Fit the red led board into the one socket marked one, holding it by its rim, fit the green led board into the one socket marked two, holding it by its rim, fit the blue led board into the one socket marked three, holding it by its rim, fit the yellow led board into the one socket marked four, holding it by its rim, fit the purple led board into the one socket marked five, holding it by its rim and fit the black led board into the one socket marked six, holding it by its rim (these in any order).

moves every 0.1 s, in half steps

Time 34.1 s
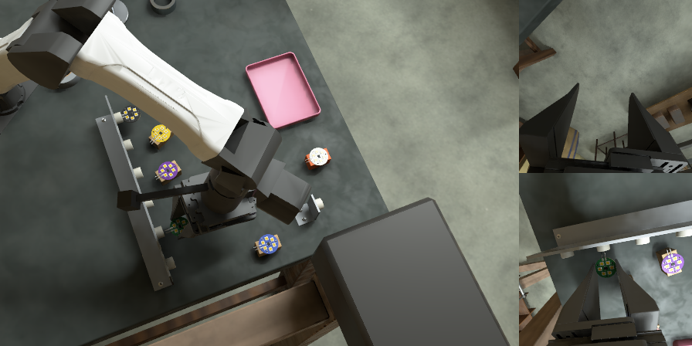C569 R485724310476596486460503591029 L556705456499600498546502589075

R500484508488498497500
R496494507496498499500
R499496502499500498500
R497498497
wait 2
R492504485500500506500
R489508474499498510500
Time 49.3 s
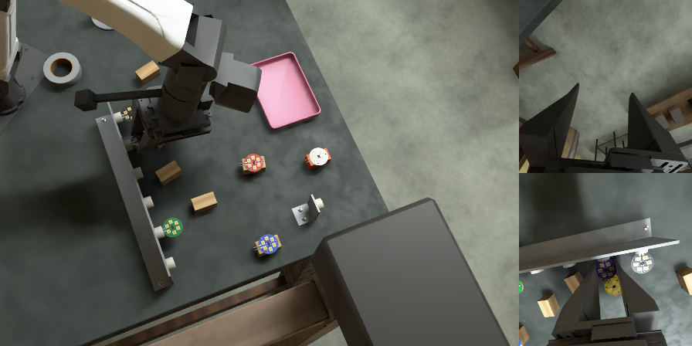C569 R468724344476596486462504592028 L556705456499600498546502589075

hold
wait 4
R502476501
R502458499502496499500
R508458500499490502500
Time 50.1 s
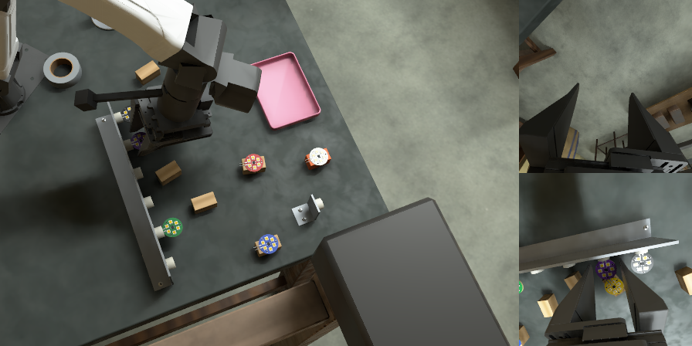C569 R468724344475596486461503592040 L556705456499600498546502589075

R518462501497480503500
R527466502496474501500
R530468503495470496500
R533468501495468490500
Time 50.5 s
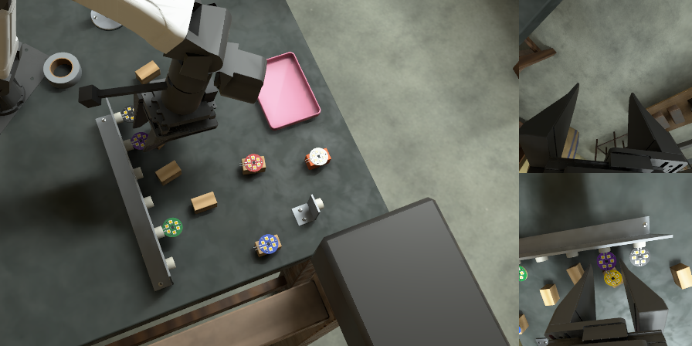C569 R471720345476596484455504589040 L556705456499600498546502589075

R533468501495468488503
R530472503497462489500
R529478507497456491500
R531486509497450491500
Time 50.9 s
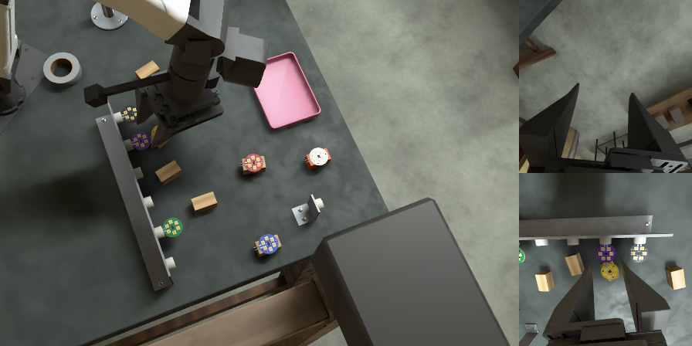C569 R473718346480596481443504582043 L556705456499600498546502589075

R533498508498448493500
R527520506498450499500
R520538504498456506503
R515546500496464507500
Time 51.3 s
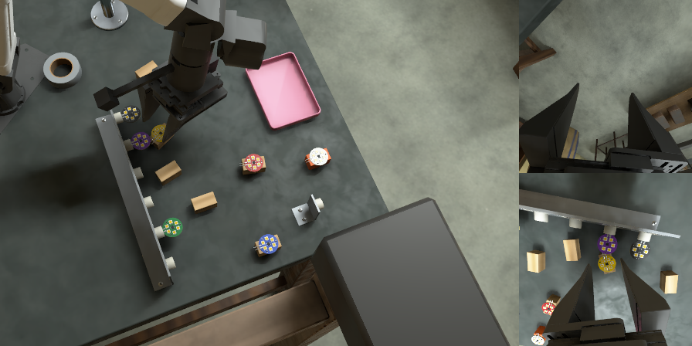C569 R476719348484596478428504569046 L556705456499600498546502589075

R511546497496472507500
R507530498497486503500
R502508499500498500500
R502496499501502496500
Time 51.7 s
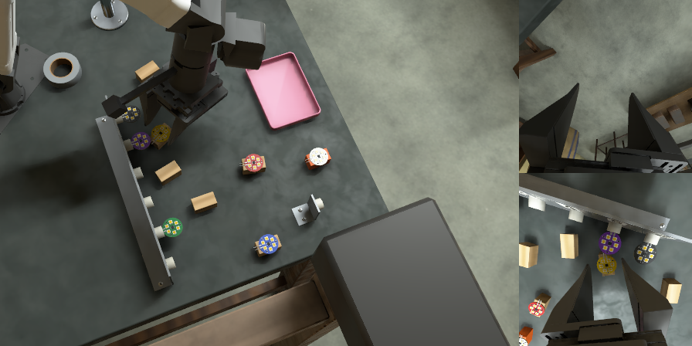C569 R477723348484596477423503563046 L556705456499600498546502589075

R500494500
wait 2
R501516504502502499500
R500534506504504499500
R498544506504506499500
R496546505
R496528501502502501500
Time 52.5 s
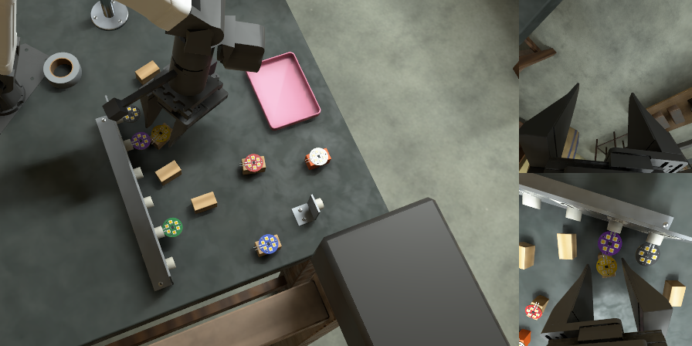C569 R477726348485596477423503564046 L556705456499600498546502589075

R499504498501500498500
R501492498
R501492498
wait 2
R501494498501500498473
hold
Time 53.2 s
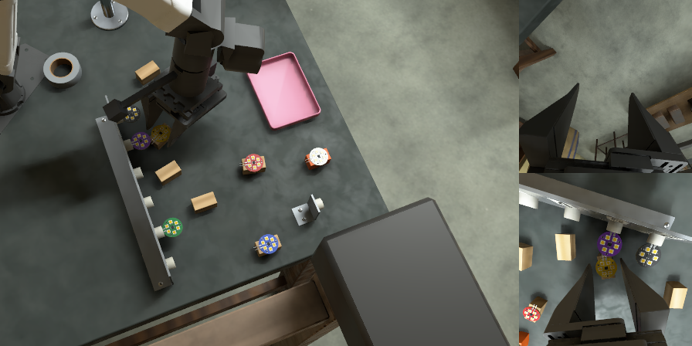C569 R476726348485596477423503564031 L556705456499600498546502589075

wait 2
R499480498
R496458499
R492448498502504501500
R492450493503512503500
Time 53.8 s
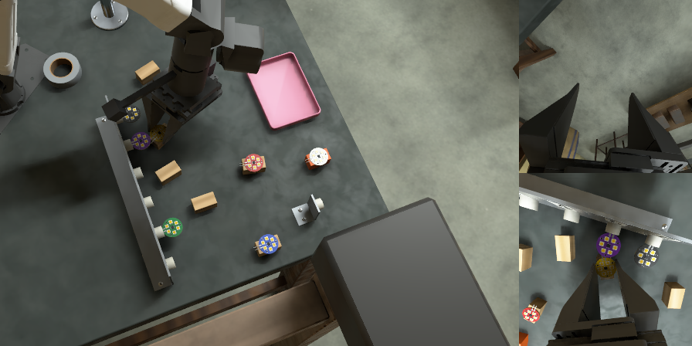C569 R476725348483596477423502564028 L556705456499600498546502589075

R498458485503524503500
R502470471503538503500
R506472458499546504500
R510474447494550505500
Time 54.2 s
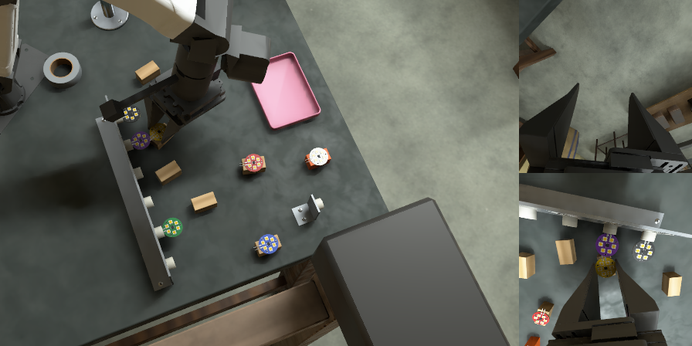C569 R476723347480597486432497573028 L556705456499600498546502589075

R511478434489550501500
R514482425484550499500
R511492422482546499500
R501512432484538499500
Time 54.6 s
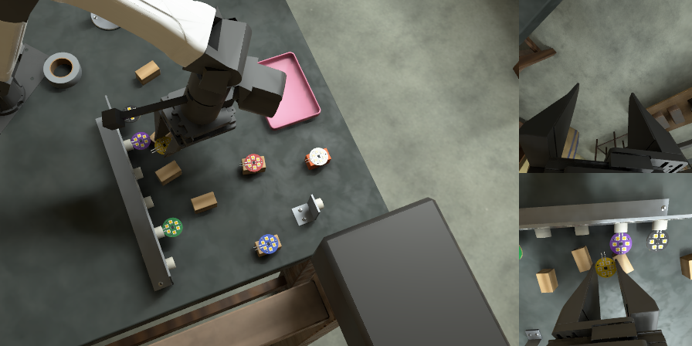C569 R478722340479597490451498587028 L556705456499600498546502589075

R489522453488528499500
R487510467489516495500
R490500476490506493500
R491500487492502500500
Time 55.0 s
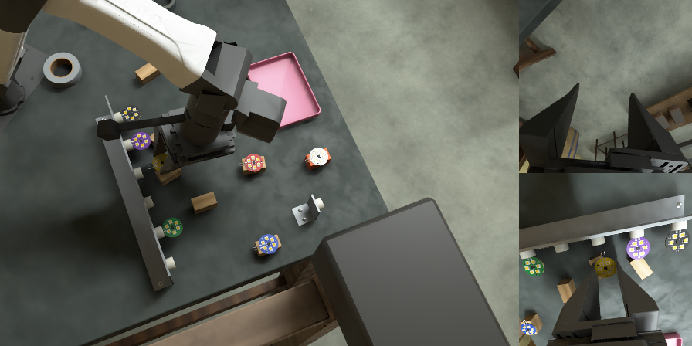C569 R477724335478597489460501592028 L556705456499600498546502589075

R496498493494500500500
R500496494494500500500
hold
hold
R486500477495498511500
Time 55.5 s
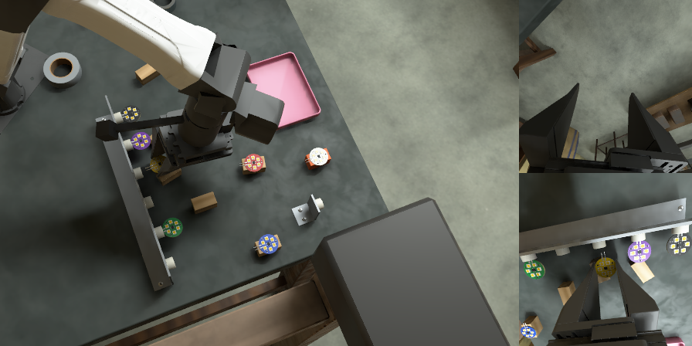C569 R476724334477597488459502591028 L556705456499600498546502589075

R475504464495494517500
R483502474497496512500
R492502491499500504500
R501500504501500498500
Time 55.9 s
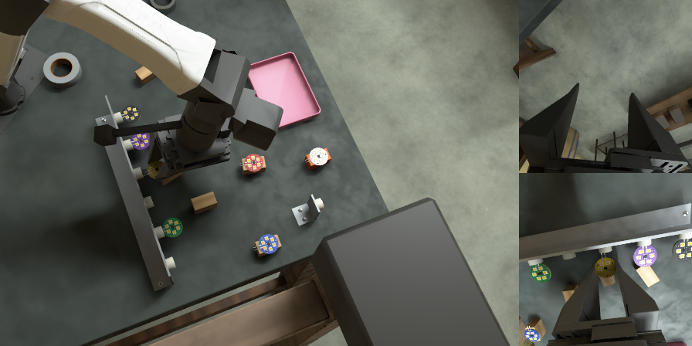C569 R475724332476596487459502591028 L556705456499600498546502589075

hold
hold
R505492512504502493500
R509488517508502488500
R505492510505502491500
R502496501501500498500
R501498496
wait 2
R500498500496504499500
R500498500494508498500
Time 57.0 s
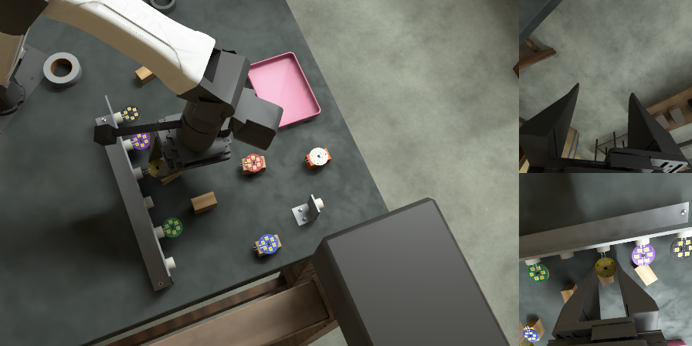C569 R476724333476596488459501591028 L556705456499600498546502589075

R501498498496506499500
R501498496496502499500
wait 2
R485492500500498508500
R472486504500500513500
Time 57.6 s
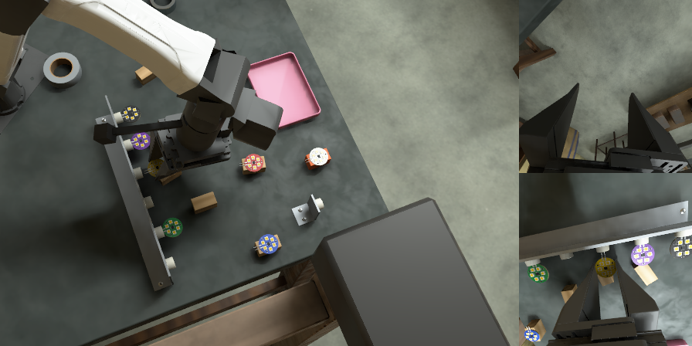C569 R475724333476596488460502592028 L556705456499600498546502589075

R470484504502500515500
R468484503
R463484497499500518500
R456482493496498522500
R443478489495500524500
R431472486493500525500
R429472485492500527500
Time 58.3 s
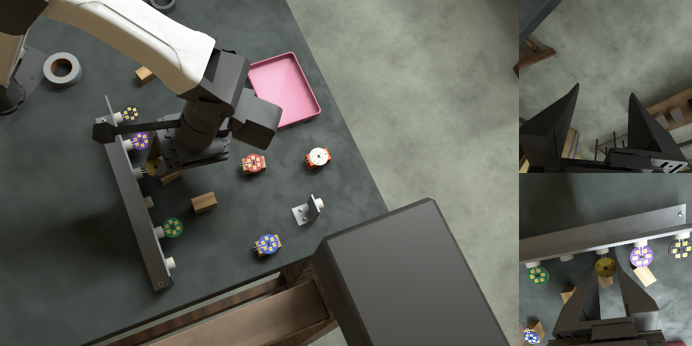C569 R474724333474596488461501592028 L556705456499600498546502589075

R431470486
R433472487
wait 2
R413464483494500536500
R392456478493498544500
R370448474494498555500
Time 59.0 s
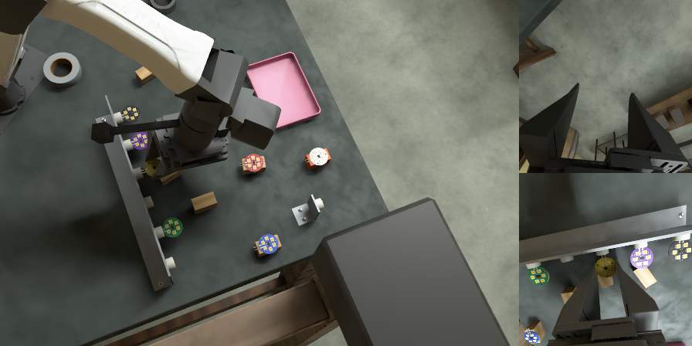C569 R474724333474596487460502592028 L556705456499600498546502589075

R354440472494496563500
R352438471493498565500
R362440474494498563500
R387452479494498550500
R413464483495498538500
R443476487497498524500
R471488492499498510500
R503498497499496498500
R525506499501496488500
R519504499501496490500
R504502499499496496500
R501500498501498498500
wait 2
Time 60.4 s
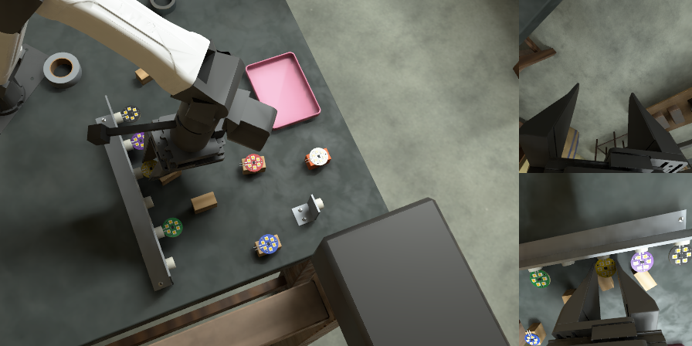C569 R473724332475596487460502592028 L556705456499600498546502589075

R501500498499498498513
hold
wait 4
R497478497501498498500
R496460501500498500500
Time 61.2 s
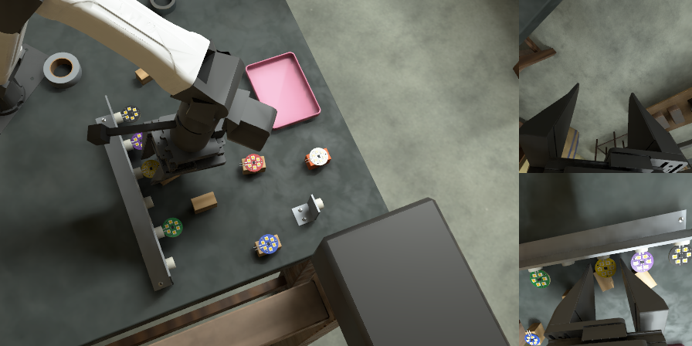C569 R473724332475596487460502592041 L556705456499600498546502589075

R509458511501500502500
R530460519
R567466513492502498500
R596478507483502495503
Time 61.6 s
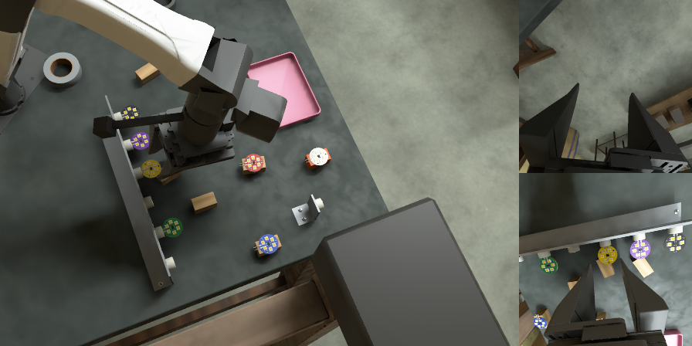C569 R479718333478596486459504591041 L556705456499600498546502589075

R613496506480502496500
R620504502478504496500
R623504501479506492500
R621504500482508491500
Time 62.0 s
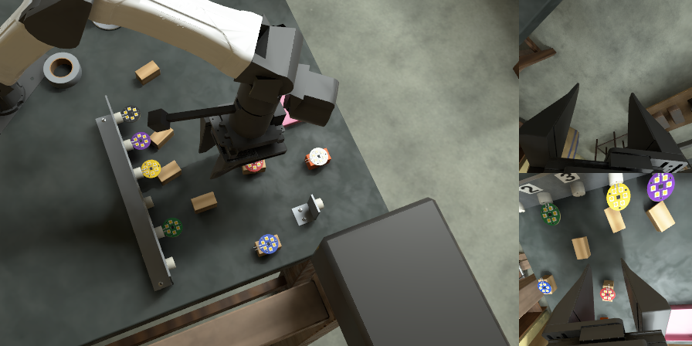C569 R499719334485596479460514591044 L556705456499600498546502589075

R605512504484508489500
R586520507488508492500
R556530508489506495500
R533532508490506497500
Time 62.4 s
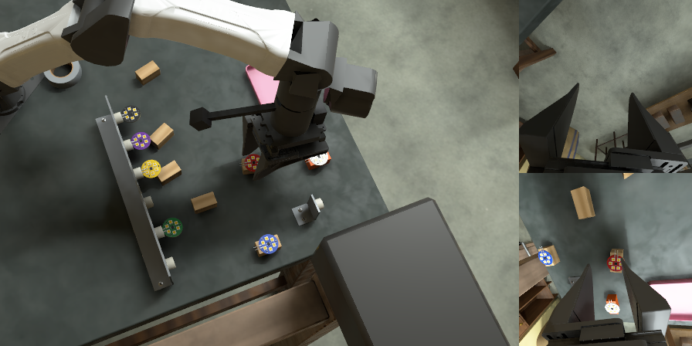C569 R513720335493596474464521591044 L556705456499600498546502589075

R508518507496504499500
R499502504502502501500
R496498501
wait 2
R504506514506498495500
R510518524509494492500
R509546528511494497500
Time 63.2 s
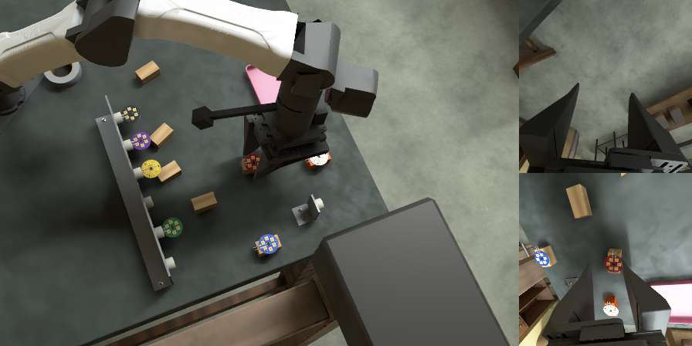C569 R513722335492596475464521591044 L556705456499600498546502589075

R509560526511494499500
R513534514505496497500
R510510503501498498500
R502500499
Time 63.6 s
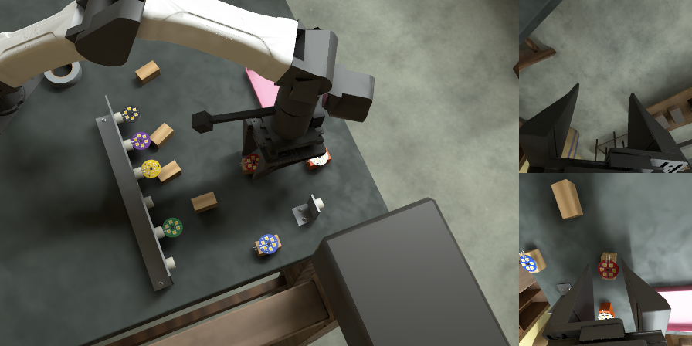C569 R513726337492597477464519591044 L556705456499600498546502589075

hold
hold
R502500501500498500476
hold
hold
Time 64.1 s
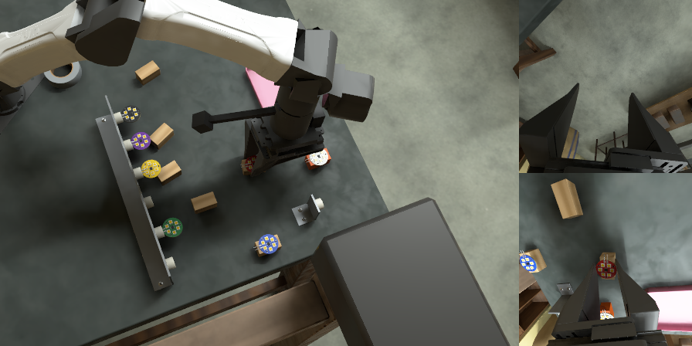C569 R513726336492597477464519591028 L556705456499600498546502589075

hold
R500492500
R498474499501498504500
R495454488499498502490
R493434469496498499500
R486440442495496494500
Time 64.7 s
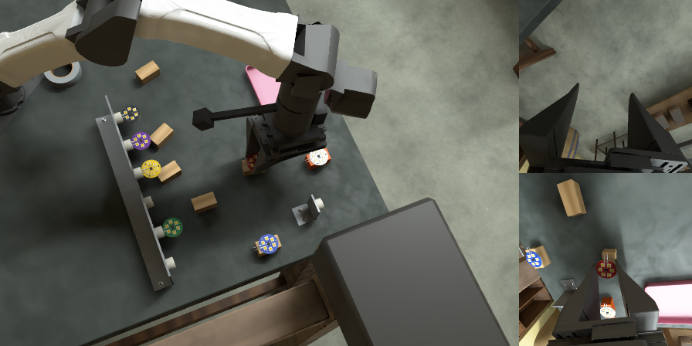C569 R514723336493597477464519591028 L556705456499600498546502589075

R472458410493490494500
R460466382493486489500
R447472370491482489500
R450480373493478489500
